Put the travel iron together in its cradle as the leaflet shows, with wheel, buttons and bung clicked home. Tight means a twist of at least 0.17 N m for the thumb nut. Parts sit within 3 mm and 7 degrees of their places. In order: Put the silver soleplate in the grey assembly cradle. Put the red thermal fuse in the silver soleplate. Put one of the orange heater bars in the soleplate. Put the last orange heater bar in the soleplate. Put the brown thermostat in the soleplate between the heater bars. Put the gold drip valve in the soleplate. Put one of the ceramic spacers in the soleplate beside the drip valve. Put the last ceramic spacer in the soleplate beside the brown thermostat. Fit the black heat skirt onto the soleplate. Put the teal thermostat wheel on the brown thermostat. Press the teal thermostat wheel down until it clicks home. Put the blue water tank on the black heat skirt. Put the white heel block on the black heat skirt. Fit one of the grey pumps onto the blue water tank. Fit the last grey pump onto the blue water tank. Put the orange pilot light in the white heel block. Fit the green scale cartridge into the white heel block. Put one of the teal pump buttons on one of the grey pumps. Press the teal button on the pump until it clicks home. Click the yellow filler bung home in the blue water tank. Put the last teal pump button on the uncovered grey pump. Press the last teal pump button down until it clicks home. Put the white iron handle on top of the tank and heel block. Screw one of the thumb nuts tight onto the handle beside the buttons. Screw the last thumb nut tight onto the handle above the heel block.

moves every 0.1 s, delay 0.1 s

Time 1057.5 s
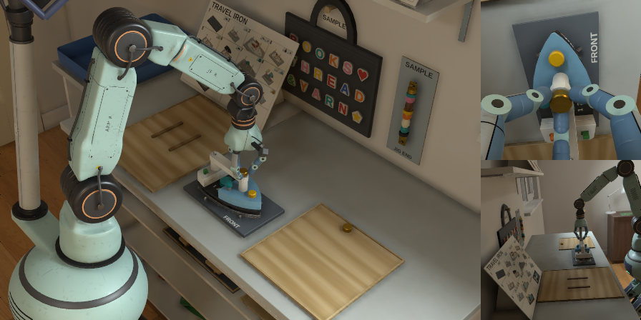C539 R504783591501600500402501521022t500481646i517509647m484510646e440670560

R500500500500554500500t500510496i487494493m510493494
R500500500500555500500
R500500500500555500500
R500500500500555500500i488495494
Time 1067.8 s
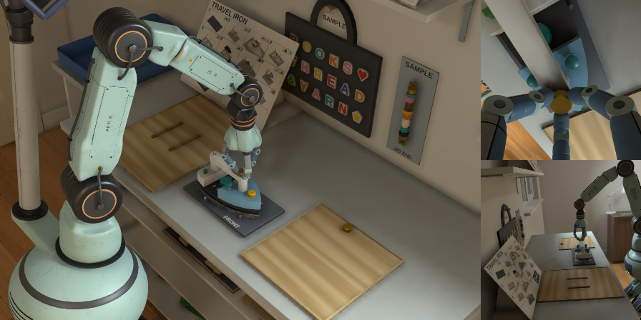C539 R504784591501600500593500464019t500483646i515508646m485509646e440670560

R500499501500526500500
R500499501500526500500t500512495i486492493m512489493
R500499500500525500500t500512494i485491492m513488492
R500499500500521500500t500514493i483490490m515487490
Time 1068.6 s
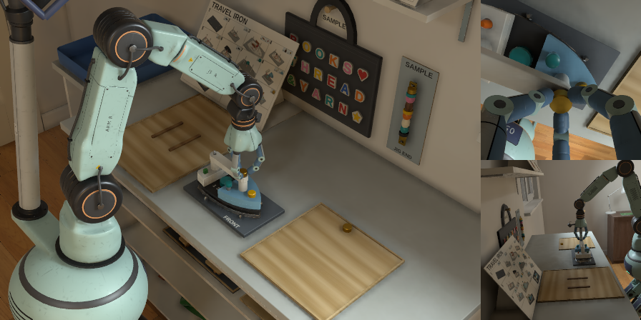C539 R504784591500600500554500416019t500482646i516508646m485509646e440670560

R500500501500515500500
R500499501500515500500
R500499500500515500500i479489488
R500499500500515500500
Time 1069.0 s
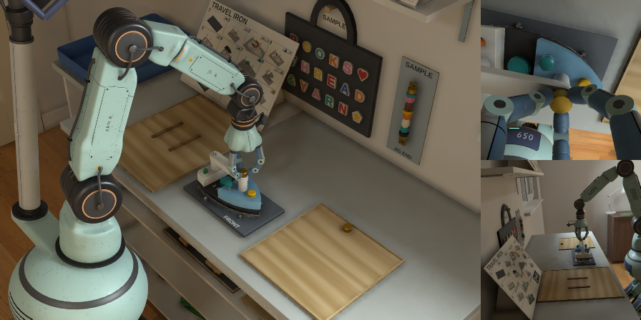C539 R504784592500600500534500406019t500483646i516507646m485509646e440670560

R500499500500516500500
R500499500500516500500
R500499500500515500500
R500499501500515500500i478491487m517485488
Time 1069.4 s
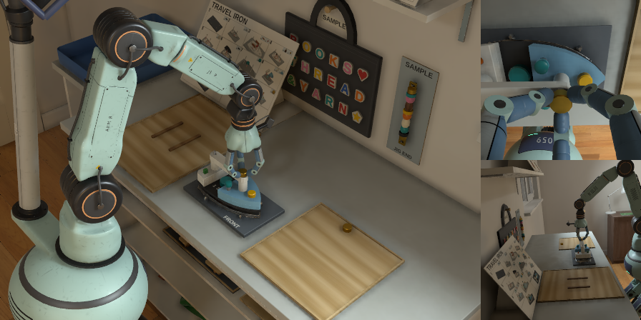C539 R504784591500600500511500401019t500483646i516507646m486509645e440670560

R500499501500516500500
R500499500500515500500
R500499500500515500500
R500499500500511500500i477492487m516484488
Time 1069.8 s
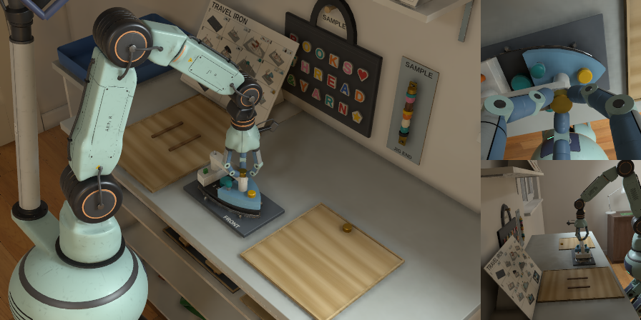C539 R504784592500600500489500401019t500483646i517507646m486509645e440670560

R501499500500508500500
R501499500500506500500
R500499501500505500500
R500499501500505500500
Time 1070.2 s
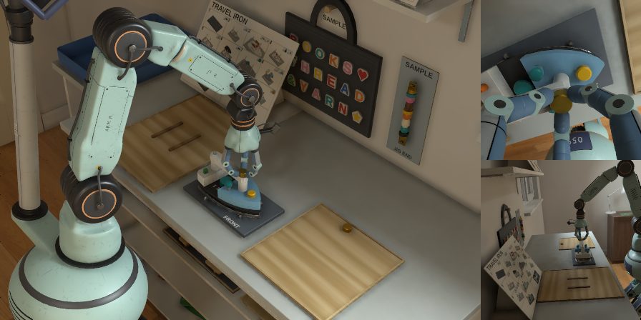C539 R504784592501600500480500402019t500483646i517507646m486510645e440670560

R500499500500505500500i476493487m515483488
R500499500500504500500
hold
hold
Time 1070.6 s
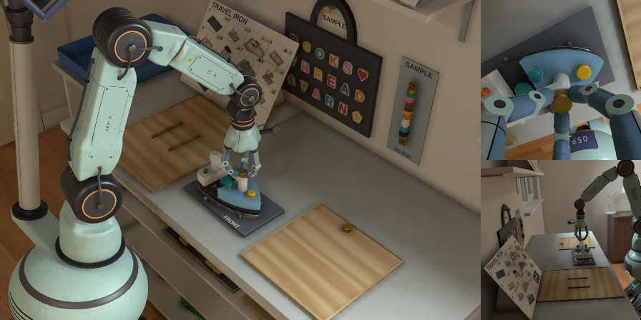C539 R504784592501600500475500403019t500483646i517507646m486509645e440670560

hold
Ri475494487m515482488
hold
hold
hold
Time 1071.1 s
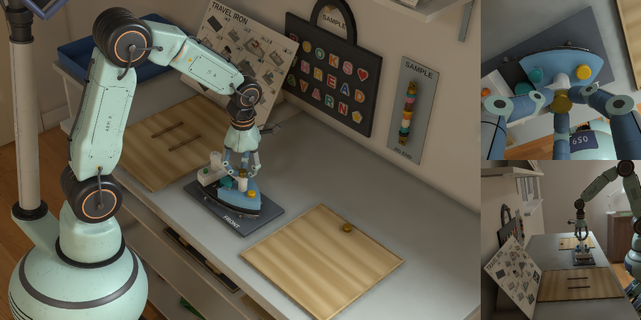C539 R504784591501600500475500403019t500483646i516508646m486509645e440670560

R500498501500507500500
R500499501500513500500
R500499500500515500500
R500498500500515500500
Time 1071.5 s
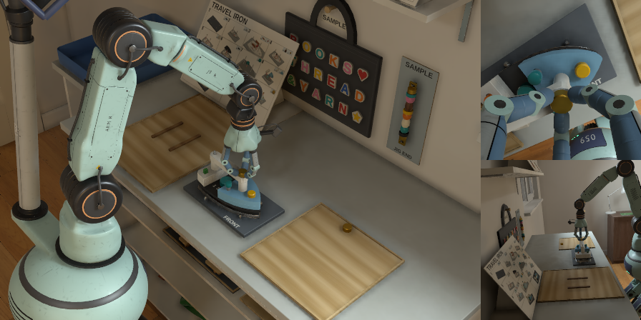C539 R504784591501600500461501408019t500483646i516507646m486510646e440670560

R500499501500510500500
Ri475496487m515480488
hold
hold
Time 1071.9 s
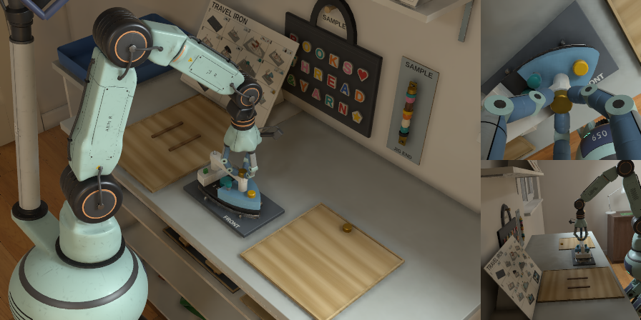C539 R504784592501600500454500411019t500483646i516507646m485510646e440670560

R500499500500499500500t500508496i487496494m509491494
R500499500500497500500t500499500i500499500m501500500
R500498501500494500500t500498500i502501500m499501500
R500498501500489500500t500496500i503502500m497502500
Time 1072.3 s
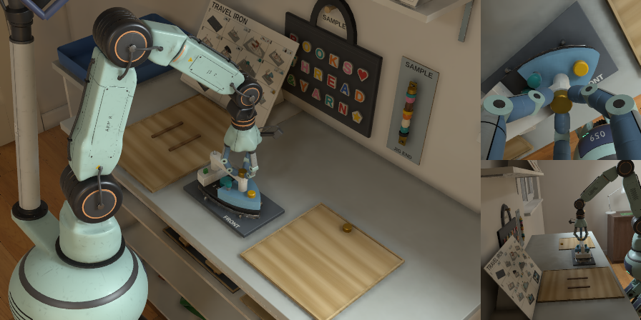C539 R504783592501600500458500409023t500481646i518508647m484512647e440670560

R500499500500475500500
R499500500500462500500
R499500500500457500500i501501500m499500500
R500500500500456500500t500499500i501502500m499499500
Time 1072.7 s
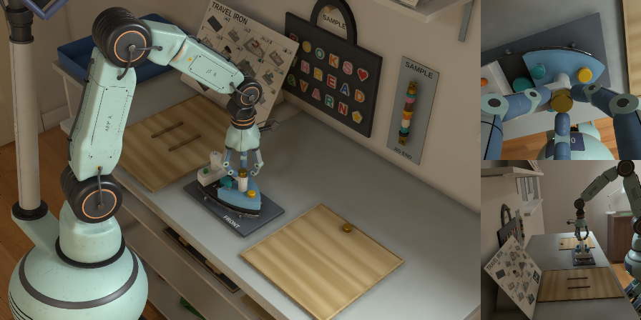C539 R504783592501600500506500400028t500479646i520509647m482513646e440670560

R500500500500455500500m499499500
R500500500500456500500
R500500500499456500500i500501500m499500500
R500500499499456500500t500499500
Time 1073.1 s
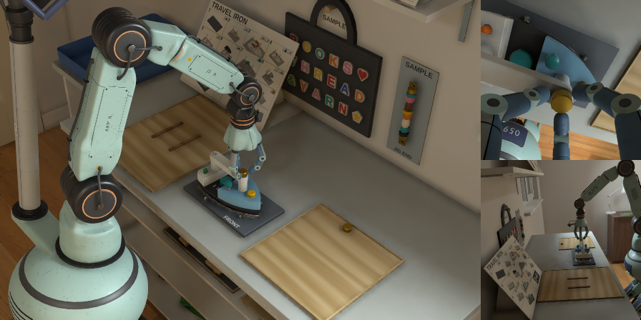C539 R504783592501600500566499425029t500478646i520511647m481512646e440670560

R500500500500455500500
R500500500500458500500
R500500500500474500500
R500500500500491501500
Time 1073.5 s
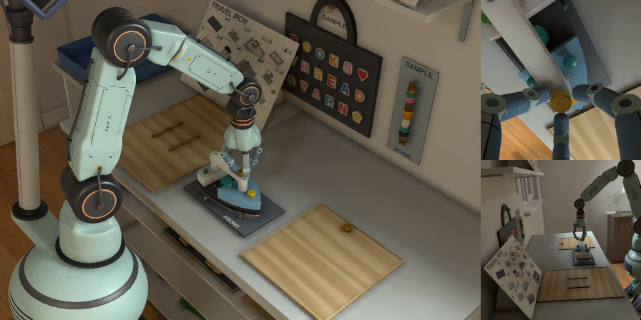C539 R504783592501600500596499472030t500477646i520511647m480512646e440670560

hold
R500500500500500500500
Rt500505500i495498500m504497500
R500501500t500509500
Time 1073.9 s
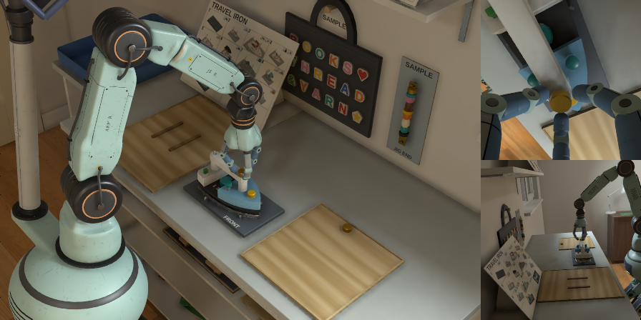C539 R504783592501600500596500473028t500478646i519511647m481511646e440670560

R501503499t500504500i495497500
Rt500499500i495497500m499500500
Rt500504498i494496497m506497497
Rt500513495i486492492m514492493
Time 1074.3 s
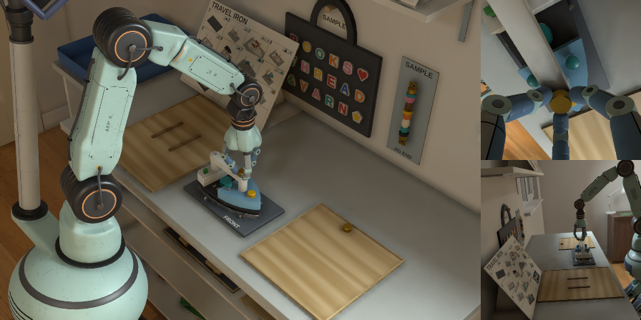C539 R504784591500600500596500473019t500482646i515509646m484509646e440670560

Rt500516493i483490489m518490490
Ri483491490m516491491
Rm516490491
Ri483490490
Rt500515493i482490489
Rt500515492m517490490
Rt500516492i481489488m517489490
R500500500500501499500m518489489
R500500500500507499500t500518491i478487486m520487488
R501500500500513500500t500519490i477487485m522487486
R501500500500516500500i476487484m521486486
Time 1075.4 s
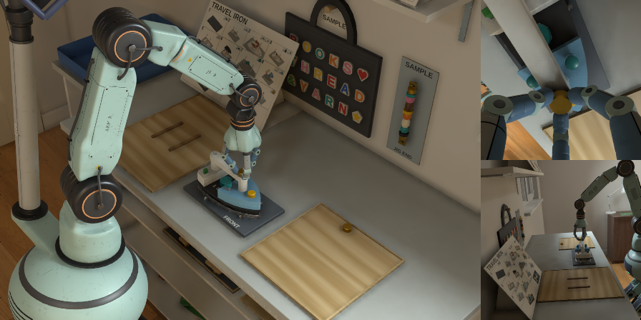C539 R504784591501600500593499463019t500483646i515508646m485509646e440670560

R501500500500517500500
R500499500500517500500m520484486
R501499500500516500500
R501499500500516500500i474491484m517481486
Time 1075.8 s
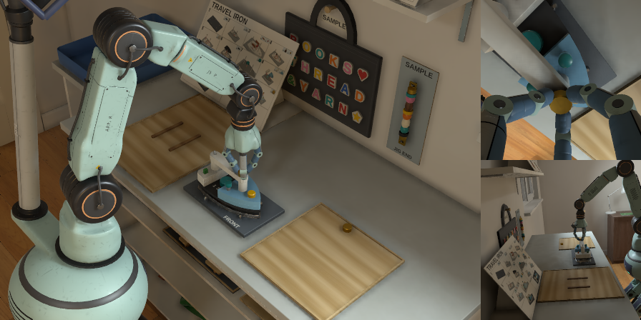C539 R504784591500600500581500442018t500483646i517505646m488512645e440670560

R501499500500515499500
R501499500500510499500i473494485m515479487
hold
Ri472496485m514477487
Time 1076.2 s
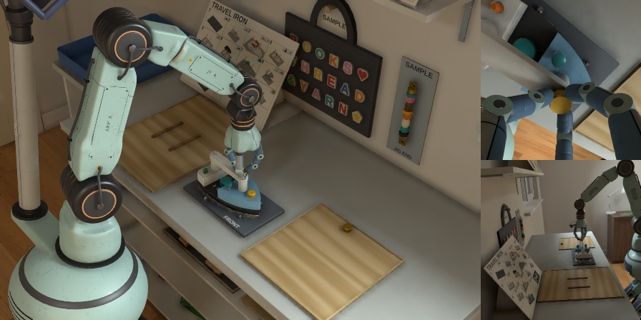C539 R504784591501600500572500431018t500483646i517504646m488512645e440670560

R500500500500500500500
Ri472497485m514476487
Rm513475486
hold
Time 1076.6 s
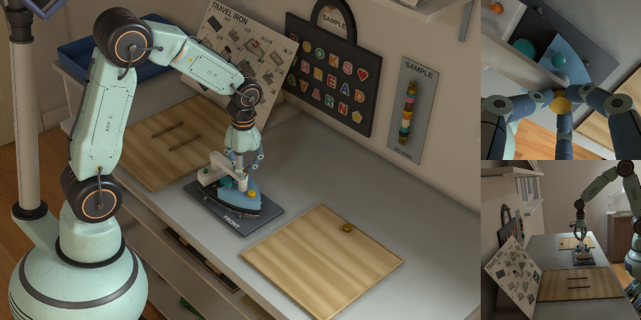C539 R504784591501600500573500432018t500483646i516504646m488512646e440670560

Rt501519490i472498485m513474486
Rt500512494i484495492m511485492
Rt500502499i497500499m502497499
R500499499t500498500i501501500m499501500
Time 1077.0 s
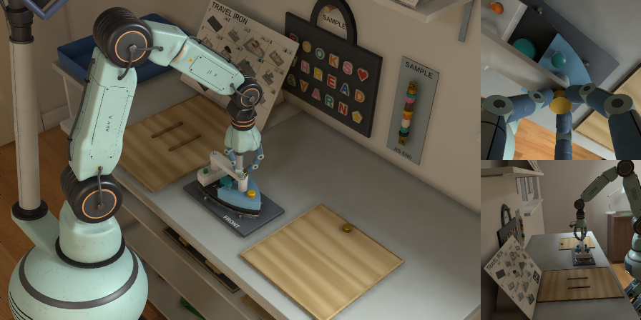C539 R504784591501600500573500432019t500482646i517504646m487512646e440670560

R501497500t500496500i503503500m496502500
R501496500t500495500i504504500m494502500
R500494500t500495500i504506500m493500500
R499493500t500497500i502505500
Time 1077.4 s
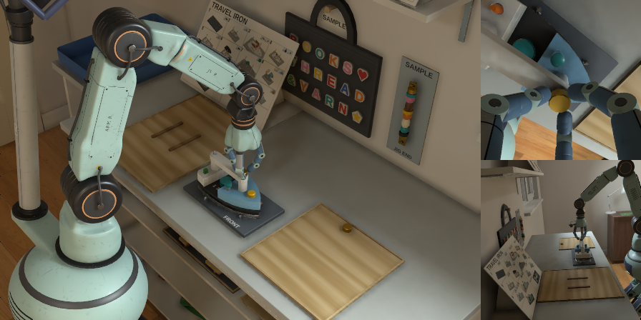C539 R504782591501600500573500431028t500477646i520507646m483514646e440670559

R500495500t500499500m497498501
R500498500
Ri500501500
R500500500
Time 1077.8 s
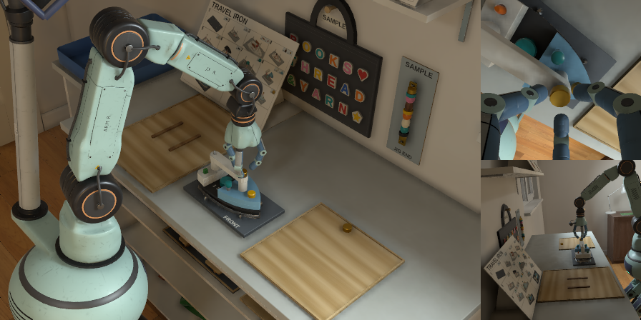C539 R504781591501600500572500431033t500475646i521512646m479512647e439670559

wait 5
R500501500
hold
hold
hold
R501492499500499500500
R505486498500497500500
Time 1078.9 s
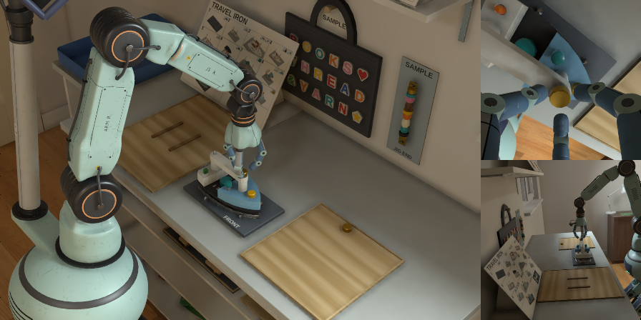C539 R504780591501600500573500432033t500475646i521512646m479512647e438670559

R516487495500490500500
R529494492500483500500
R542507488500475500500
R552519484500469500500
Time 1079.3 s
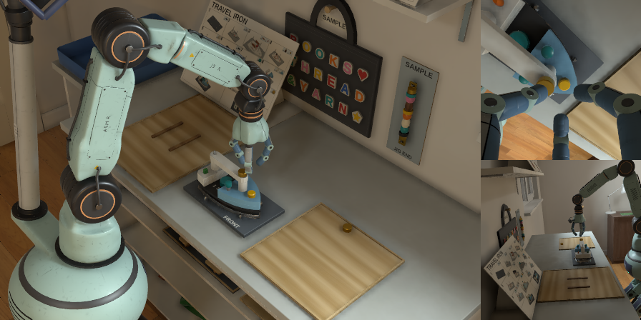C539 R513776588501600500584500446033t500475646i521512646m479512647e445672560

R556526482500466500500
R556527483500465500500
R556527483499465499500
R556526483500465499500
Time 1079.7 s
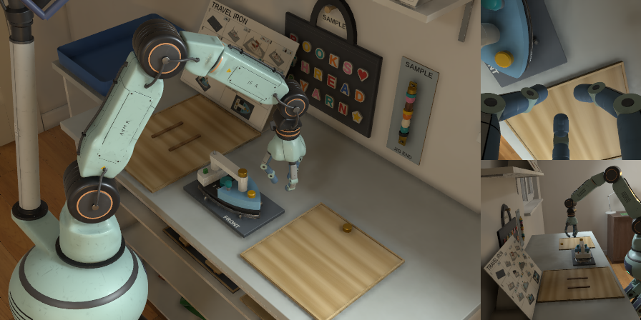C539 R537787581499600501600501494033t500475646i521512646m479512647e467683563

R557527482500465499500
R556527482500466499500
R552526484500468499500
R546525487500472499500
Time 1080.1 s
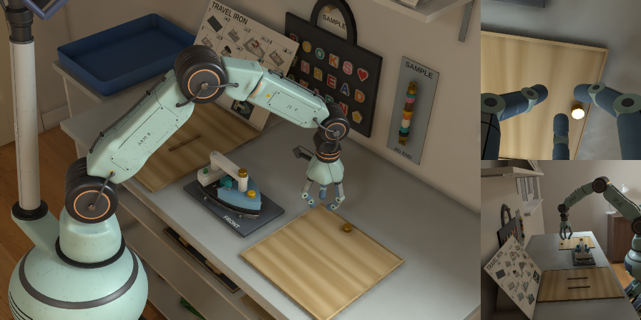C539 R561798573499600500590501544033t500475646i521512646m479512647e486700561

R532520491500480498500
R518513495500489498500
R507506499500495499500
hold
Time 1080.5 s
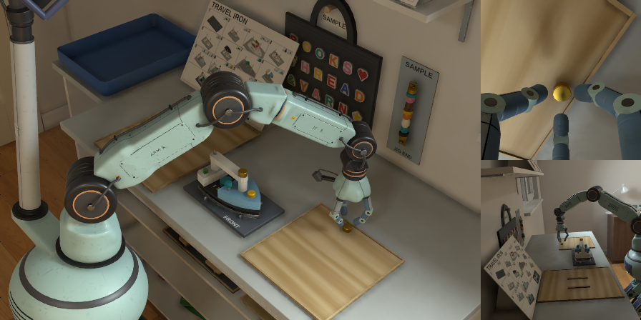C539 R573806569500600500575500566033t500475646i521512646m479512647e493710559

hold
hold
R500505500
R500511500
